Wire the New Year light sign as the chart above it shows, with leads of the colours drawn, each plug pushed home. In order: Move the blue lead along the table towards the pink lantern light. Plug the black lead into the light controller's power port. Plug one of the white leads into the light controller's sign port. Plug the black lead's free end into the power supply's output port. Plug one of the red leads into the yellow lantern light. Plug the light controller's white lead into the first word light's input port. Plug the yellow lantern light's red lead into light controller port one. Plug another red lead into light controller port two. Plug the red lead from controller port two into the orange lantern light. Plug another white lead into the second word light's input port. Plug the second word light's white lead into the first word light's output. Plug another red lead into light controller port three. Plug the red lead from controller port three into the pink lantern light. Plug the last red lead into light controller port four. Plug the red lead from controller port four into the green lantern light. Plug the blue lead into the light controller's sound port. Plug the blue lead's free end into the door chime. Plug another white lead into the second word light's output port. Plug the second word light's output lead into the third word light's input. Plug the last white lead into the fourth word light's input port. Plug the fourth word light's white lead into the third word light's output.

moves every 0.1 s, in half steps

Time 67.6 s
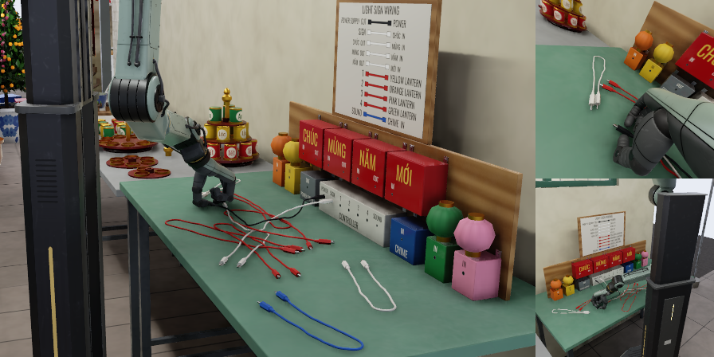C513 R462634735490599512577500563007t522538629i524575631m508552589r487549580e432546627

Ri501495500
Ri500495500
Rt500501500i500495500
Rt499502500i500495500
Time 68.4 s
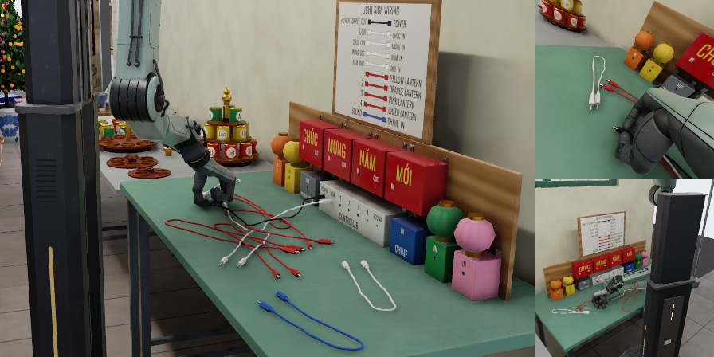C513 R462634735490599512577500563000t522542628i525567630m508552589r487549579e432546627

Ri501496499
hold
hold
R502480500
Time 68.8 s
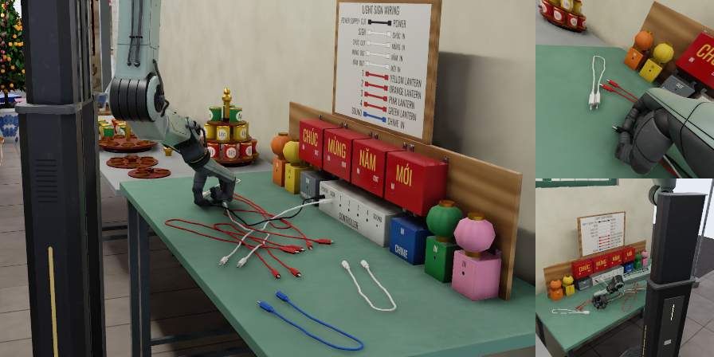C513 R462634735490599512577500563000t522542628i525566630m508552587r487549577e432546627

R508458501500504500500
R529448504499522504500
R551450503497544508500t500505498i500495497m500500498r500500499
R559466505496556513500
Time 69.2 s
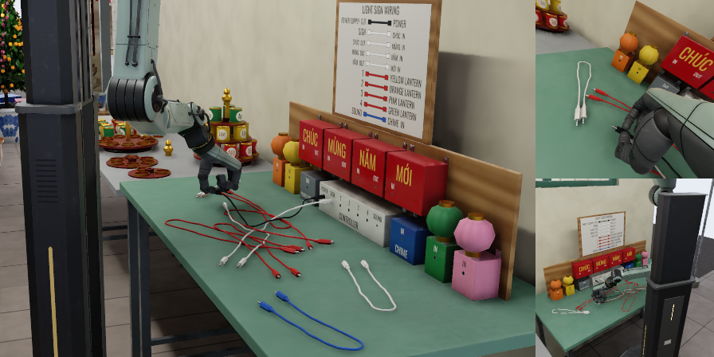C513 R468624735488598513587504549000t523543628i525566631m508552586r487549577e432546627

R561484505496562513500
R559492505496564513500t501507498i501493497m500500499r500501498
R555494504498564514500
R553494502502564514500t501508497i501492496m500500499
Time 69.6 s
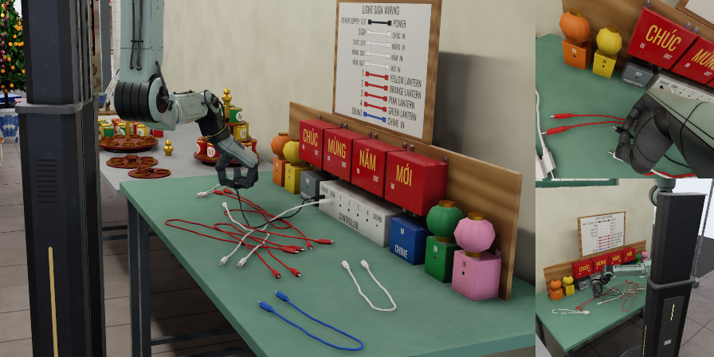C513 R481622736484597518599515504000t522543629i525566631m508552584r487549575e433548639

R551494503502564512500t501509496i502491495m500500499r500500499
R551494505504564512500
R549494505506564511500t501510496i502489494m500500498r500500499
R551494505508564511500t501511495i502489493
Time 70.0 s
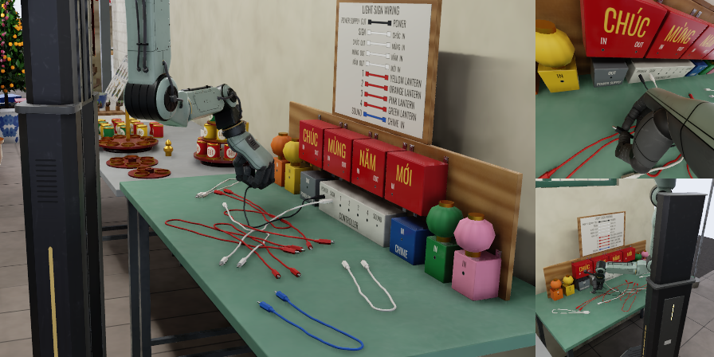C513 R490621737486595528590524464000t522543629i525566632m508552583r487549574e437548650

R551494505508564511500
R555496506509564509500t502512494i503488492r500500499
R560500509509562507500
R565510513509558507500t501513494i501487492m500500499
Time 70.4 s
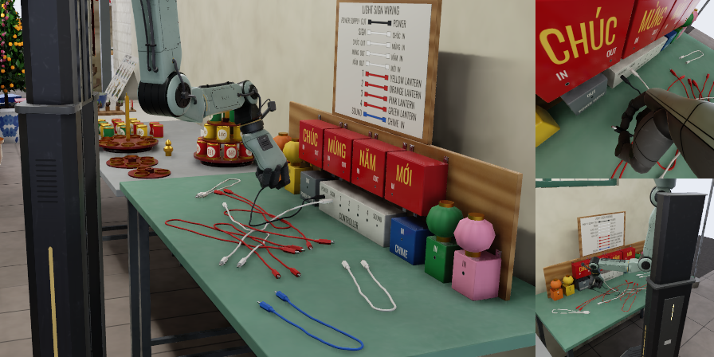C513 R504620739497591541556536425000t523543629i530565631m508552582r487550573e443547661

R565518519511552504500t501514493i497487492r500501499
R555520518506532501500
R539516515502512500500t504514492i500486491m500501499
R521508507
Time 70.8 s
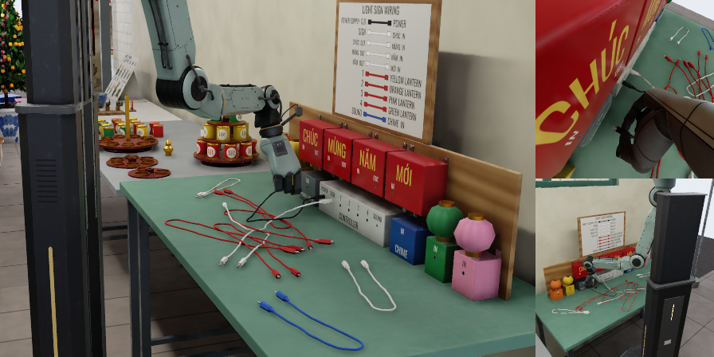C513 R517624743506589546534541416000t521544629i525566632m508553581r487550572e451545671

Rt504515491i503484489m500500498r500500499
Rt504516491r500500498
Rt503514493i503486491m500500497r500501497
Rt502510495i502489493m500501497r500501497
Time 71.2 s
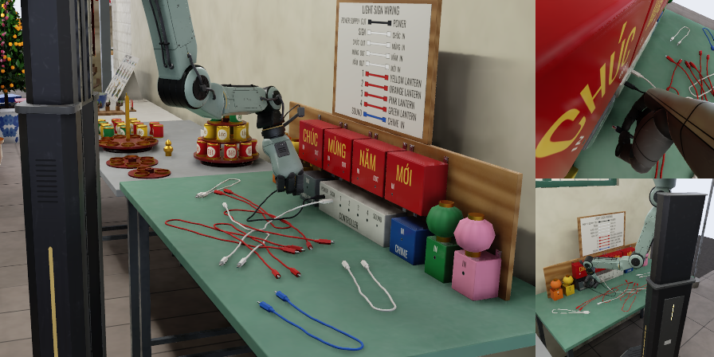C513 R517624743506589546535541416000t523544629i525565632m508553579r487551570e452545672

hold
hold
hold
R507500503
R515500508
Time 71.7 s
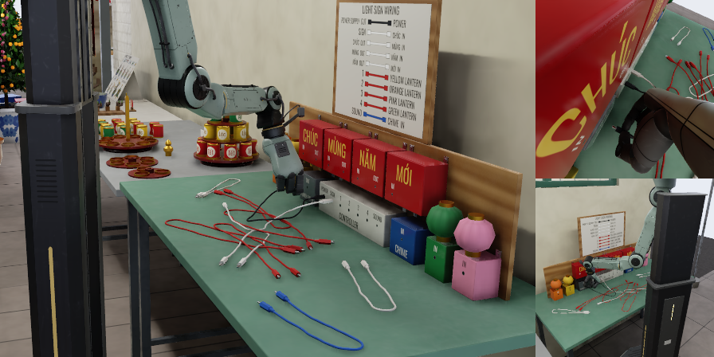C513 R518624743506589546535541416000t522544629i525565632m508554576r487551568e452545672

R519500507
R517500506
R513500504
R509500505
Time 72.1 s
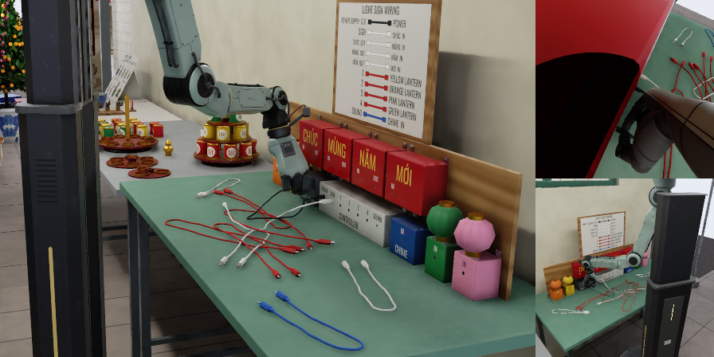C513 R522624745506589546535541416000t522544629i525565632m508554576r487551568e455543675

R507500503
R508498503
R509498505t503511494i502488492m500500499
R509498507t504514493i503486491
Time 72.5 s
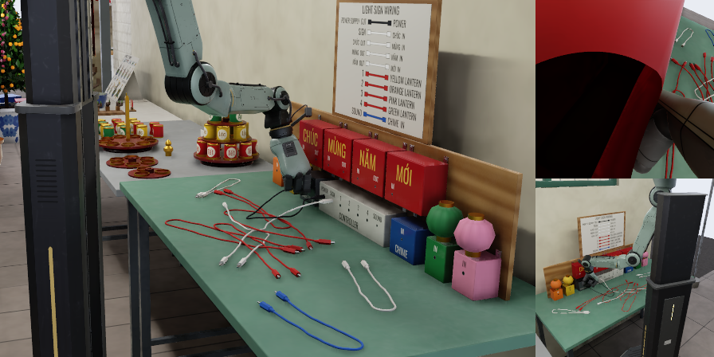C513 R523624745506589546535541416000t522543629i525565632m508554576r487551568e456543676

R511496506t504516492i504484490
R513496508500500500500t504518490i504483488
R516494510t505520489i505481487
R516494510t505522488i505479485
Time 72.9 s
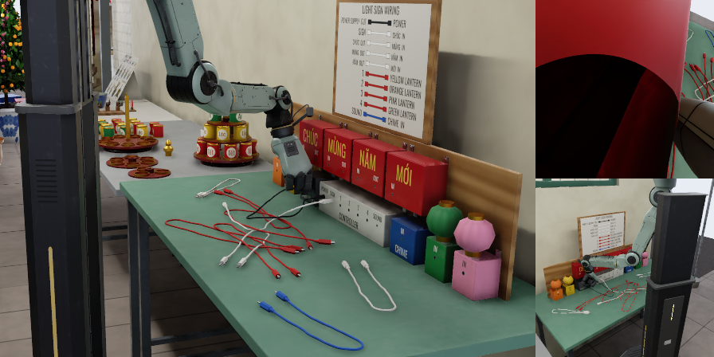C513 R524624745506589545535541415000t521544629i525566632m508554575r487551568e457543677

R516498512
R518500514
R516496510
R513492506t504521487
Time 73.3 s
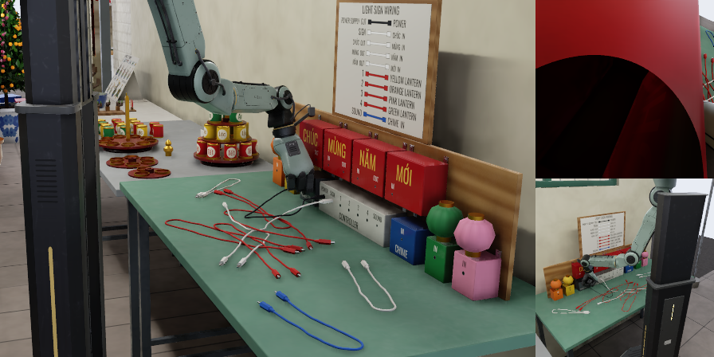C513 R525624746506589545534541415000t521544629i525566632m508554575r487551568e457542678

R513494508
R511496508
R511496508
hold
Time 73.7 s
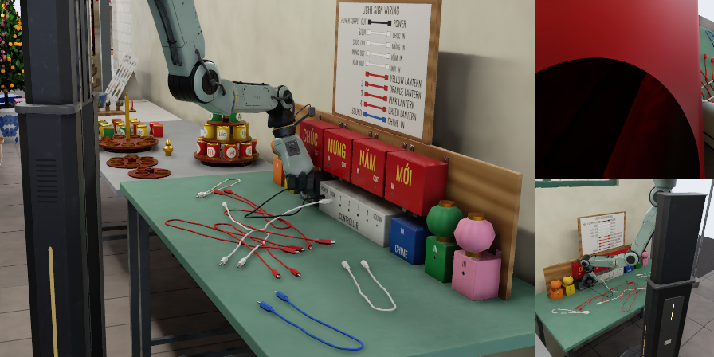C513 R525624746506589545534541415000t521544629i525566632m508554575r487551568e457542678

hold
R507498505
R501498504
R496500501
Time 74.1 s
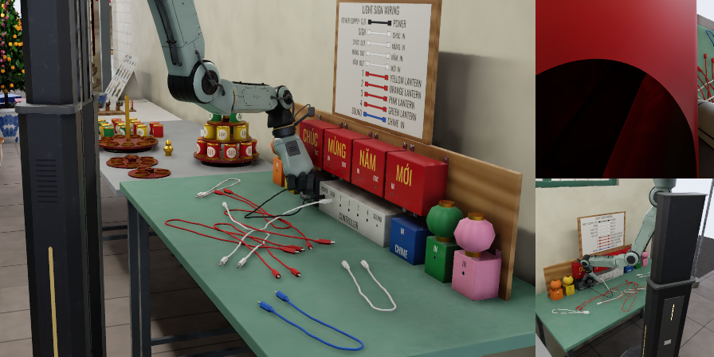C513 R525624746506589545534541415000t521544629i525566632m508554575r487551568e457542677

R492500497
R492500497
hold
hold
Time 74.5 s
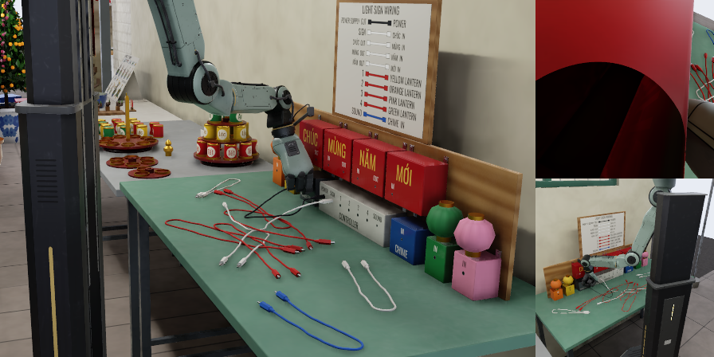C513 R524624746506589546535541416000t522544629i525566632m508554575r487551568e456543676

Rt501511494i502488493
R496502499t499500500i500499500
Rt500499500i500501500
hold
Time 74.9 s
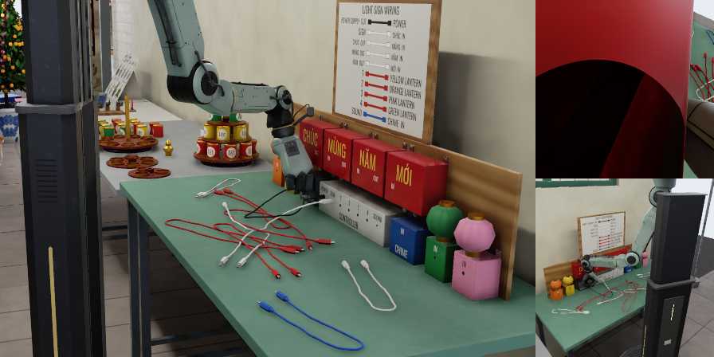C513 R524624746506589546535541416000t522543629i524567632m508554575r487551568e457543677

Rt500499500i500501500
Rt500498500i500501500
Rt500494500i499505500m500500501r500500501
Rt500491500i499511499m500499506r500498505
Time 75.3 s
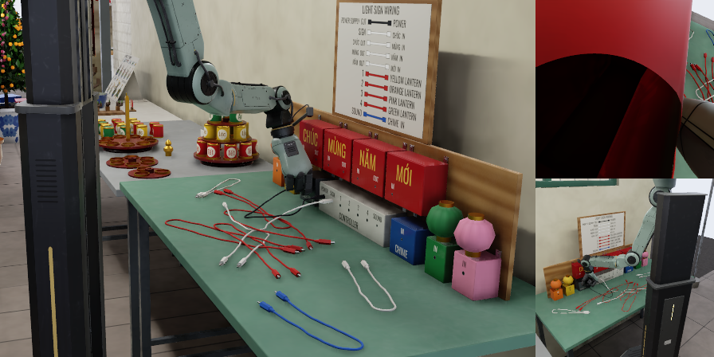C513 R524624746506589545535541416004t522539629i524570632m508554576r487551568e456543676

Rt500494499i499510498m500498509r500499506
Rt500498500i500505499m500498509r500499506
R498496498t500501500i500500499m500500507r500499506
R487482496500498500500m500501505r500498505
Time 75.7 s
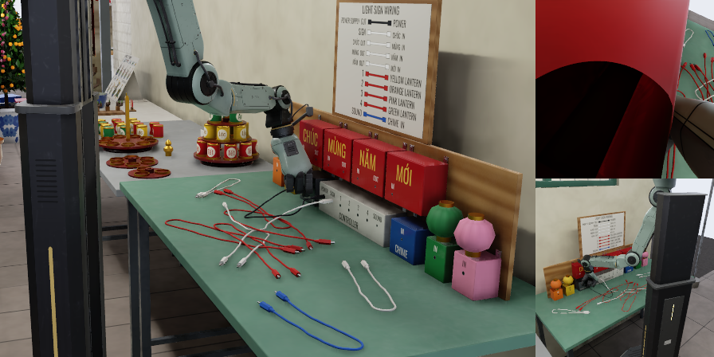C513 R523623746506589545535541416010t522536629i524577630m508552587r487549577e456543676

R473468492498492500500t500501500i500499500r500499504
R459460494495470497500
R449462497495448495500
R447478508495440495500
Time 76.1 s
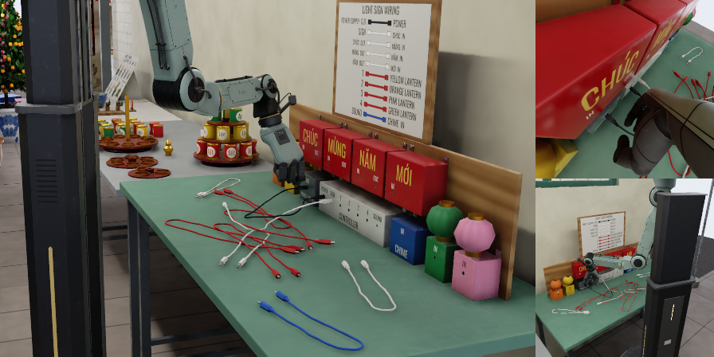C513 R513615745496590543557537427009t522536629i524577631m508553589r487549579e449546669

R450496517493436495500m500500501
R457506524495436495500
R461510524497436492500
R461510522497436492500
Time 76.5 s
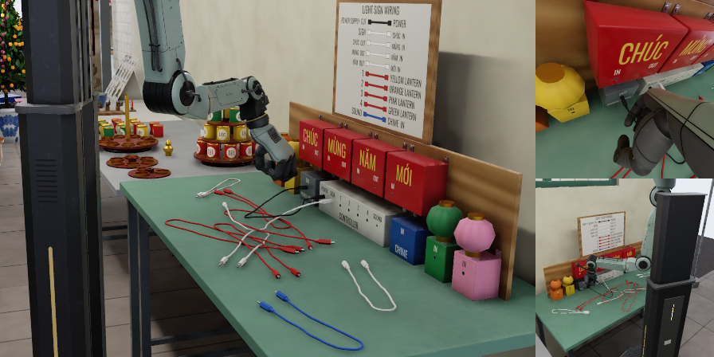C513 R503617749482593533587530461009t522537629i524577631m508553590r487549580e444547663

R463508522499436492500
R463508522501436492500
R463508524501436492500
R463510524501436492500
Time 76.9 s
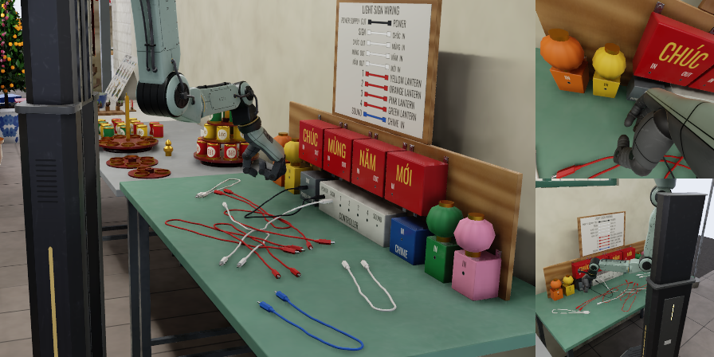C513 R494619754475594521597524508009t522537629i524577631m508553590r487549580e442548659

R461510526503438492500
R459510526505436493500
R455510527507436493500
R451510527507440493500
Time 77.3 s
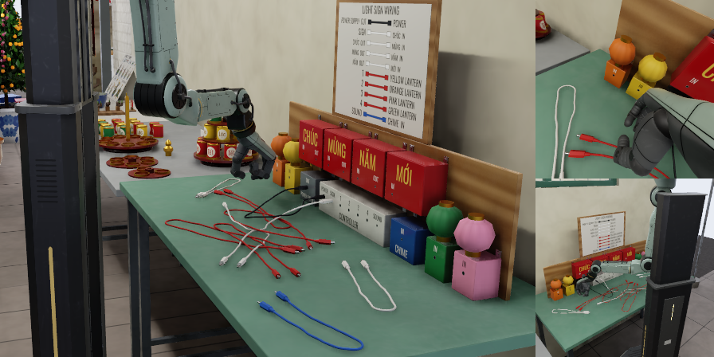C513 R485621759473596511583517553009t522537629i524577631m508553590r487549580e440548657

R450512530507444495500
R456510529506460497500
R463508524504476499500
R477506511
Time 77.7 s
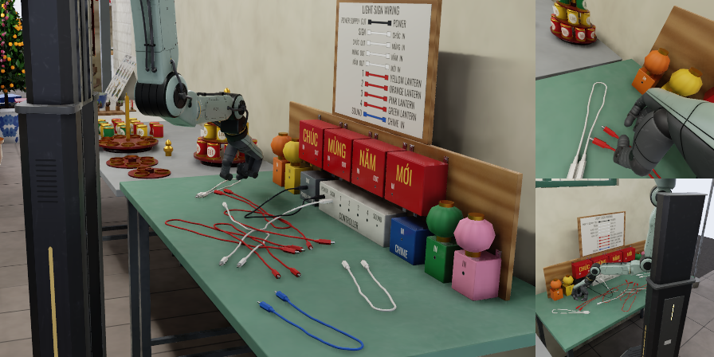C513 R476623764474596506566514573009t522537629i524577631m508553590r487549580e441548658

hold
hold
hold
hold
hold
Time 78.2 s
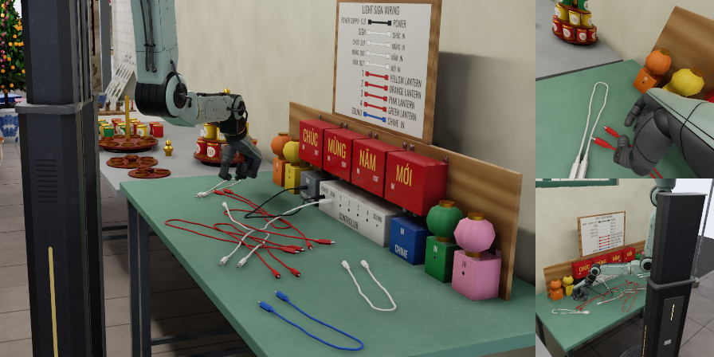C513 R476623764473596506567514573009t522537629i524577631m508553590r487549580e441548658

hold
R493514509500496500500
R488528516500492500500
R488534516500492500500
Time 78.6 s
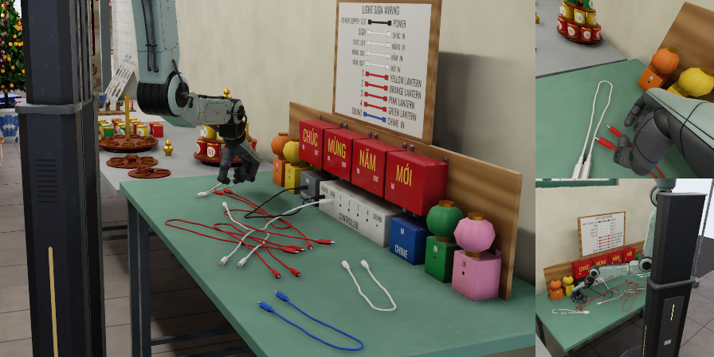C513 R474627767473596505564514576009t522537629i524577631m508553590r487549580e441548660

R492536511500494500500
R495530507
R498520502
R500510500
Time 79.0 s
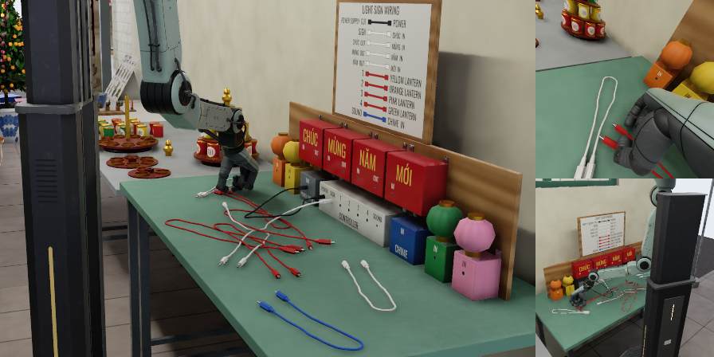C513 R473633768473596505562514577009t522537629i524577631m508553590r487549580e443547663

hold
R500500500
hold
Rt500501500i500498500
Rt500504500i500495500
R500502500
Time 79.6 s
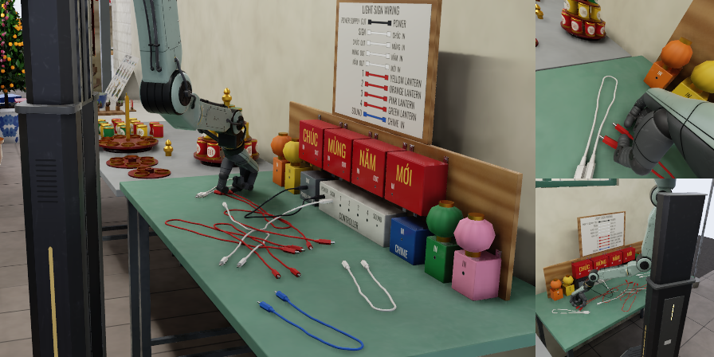C513 R473634768473596505562514577005t522539629i524574631m508553590r487549580e443547664

Ri501495500
Ri501495500
Rt500501500i501495500
Rt500503500i500495500
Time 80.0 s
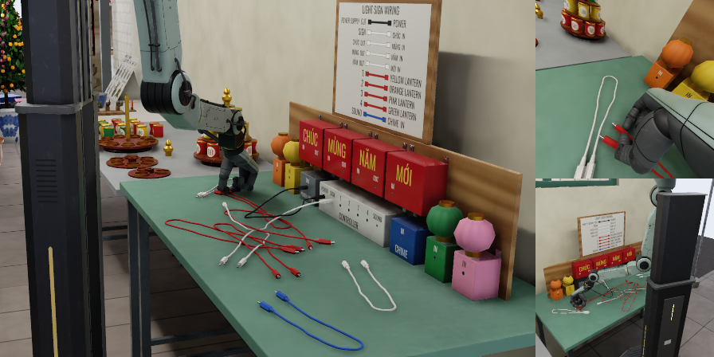C513 R473634768473596505562514577000t522541629i525568631m508553590r487549580e443547664

Rt500504500i500495500
Rt500500499i500499500
Rt501503498i501497498m500500499r500500499
Ri501497497m500500497r500500498
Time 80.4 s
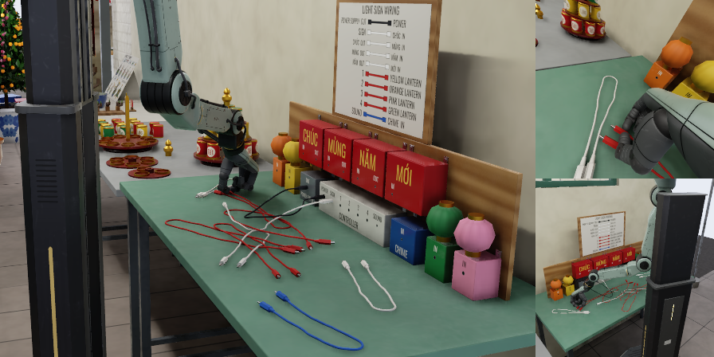C513 R473634768473596505562514577000t522542629i525566631m508553589r487549579e443547664

Rt501505498i501495498r500500497
Rt501506498m500500497r500500497
Ri501494498m500500497
Rt501507497i501494497m500500497r500501498
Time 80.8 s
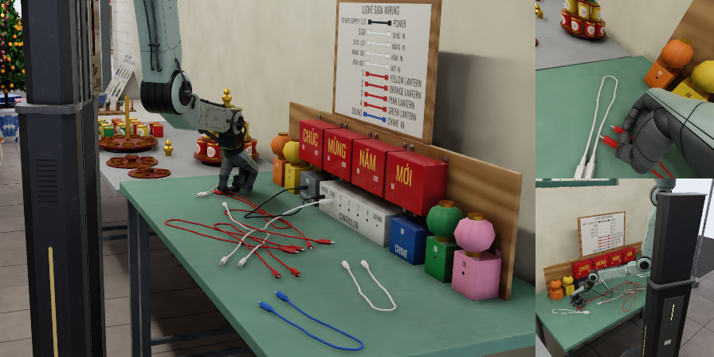C513 R473634768473596505562514577000t522542629i525565631m508553585r487549576e443547664

Rt501508497i501493496m500500496r500501497
Rt501508496m500500496r500500497
Rt501509496i501492496m500500496r500500497
R500494500500502500500i502492495m500500497r500501497
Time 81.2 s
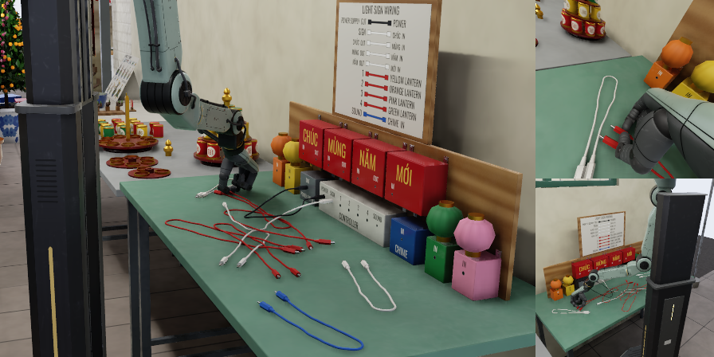C513 R473634768473596505563514577000t522542629i525565631m508553580r487549572e443547664

R504476499500506500500
R508462499498518502500t501510495i502491494m500501497r500501497
R512464498496534503500t501511495i501490494
R516470498496546503500t501511494r500501498
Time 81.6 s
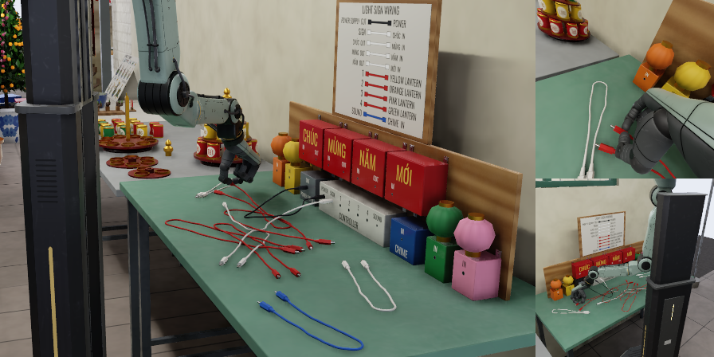C513 R475627768473596509576516563000t522543629i525565631m508554577r487551569e442548662

R518476497495556505500t502512494i502489494r500501500
R522480497495560507500i502488493m500500501r500500501
R524484499497562507500t502513493
R524490497497564507500i501488492m500499502r500499501
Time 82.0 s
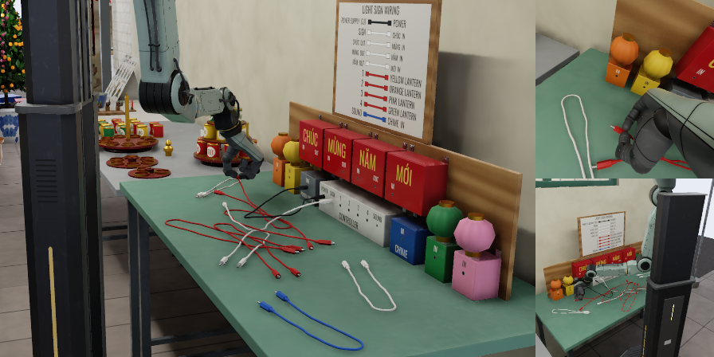C513 R480622767474595519595522523000t522543629i525565631m508554578r487551569e441547664

R524492497497564507500t502514493i503487492
R524494499497564508500t502515492i503486491r500500501
R524496500499566508500
R524498499499566506500
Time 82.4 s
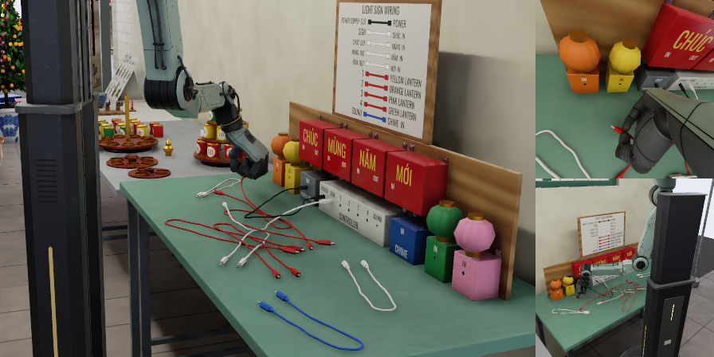C513 R486621767481593531593528475000t522543629i525565631m508553579r487551570e443546671

R524498499499564508500t502516491i503485490
R525498502501564508500
R527500502503564506500t502517490i503484489m500501499r500500499
R529502504503564506500
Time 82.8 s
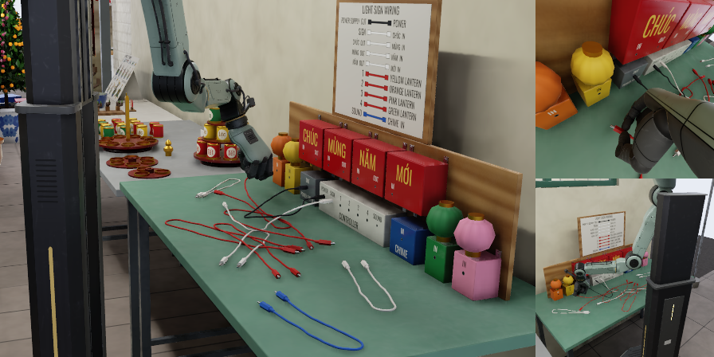C513 R492621768493592539568533435000t522543629i526565631m508553578r487551570e446543681

R531506506505564505500t503518490i503483488
R533508507505560505500
R534510509503544504500t503519489i503482487m500500499r500500499
R532512510502524502500
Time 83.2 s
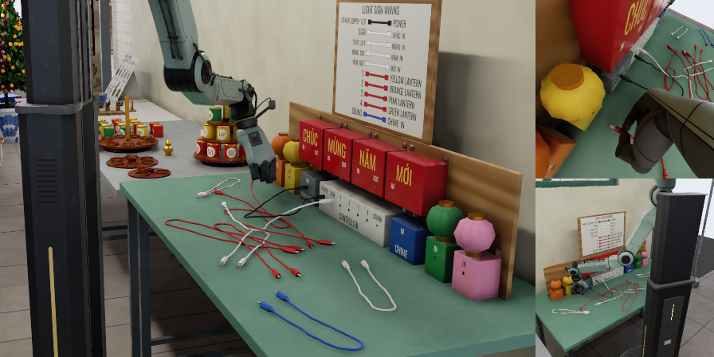C513 R499623770505590542539537416000t522543629i525565631m508554578r487551569e452538692

R519508505500510500500t503520488i504481487r500501499
R506502501
R500498500500500500500m500500499r500501499
Rt502516491i503484490m500501498r500501498
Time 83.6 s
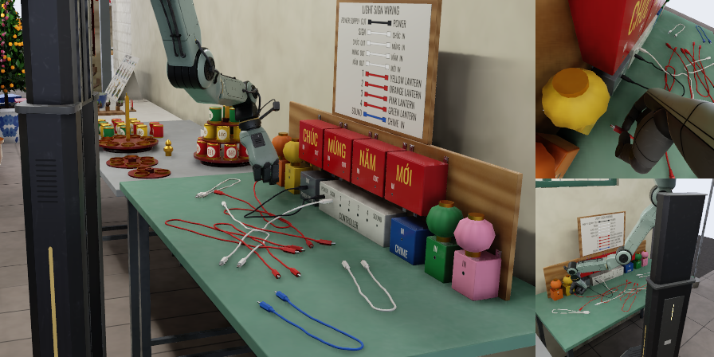C513 R501624770507590542535537414000t522543629i525565631m508554577r487552568e453536694

Rt502512494i502488493m500501497
Rt502510495i502490494
Rm500499500
Rm500500501
